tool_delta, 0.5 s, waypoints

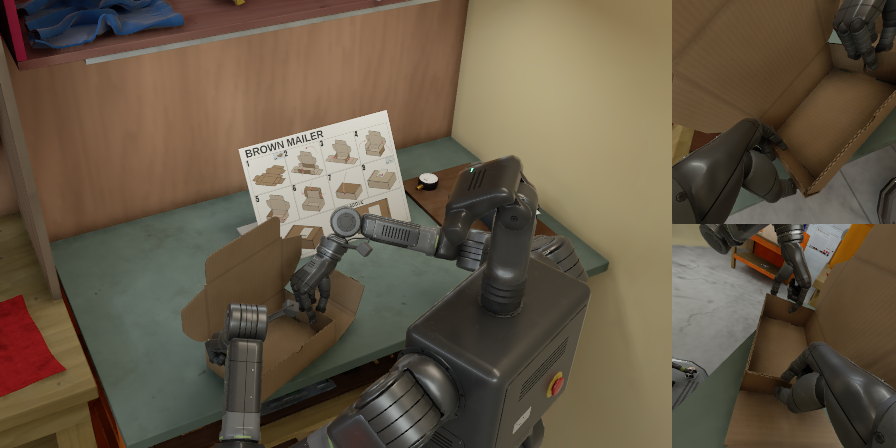R -14 1203 1282, 9 97 -24, -85 -6 -53, 0, tips 15 39 124, 17 51 125, 6 45 63, -10 43 55, -22 42 50. L -158 1184 1103, 9 99 -8, 54 -12 -83, 28, tips 13 -18 124, 16 -77 126, 6 -45 78, -10 -40 66, -22 -39 60. Base. Camera 2097, 2 59 80, 100 -3 0

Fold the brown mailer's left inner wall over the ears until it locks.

R498497508501501501501t509524489i504480491m500500500r500500500l501500501 L503499496504503492484t511497500i498502499m500502497r500500500l500500500 B500500500
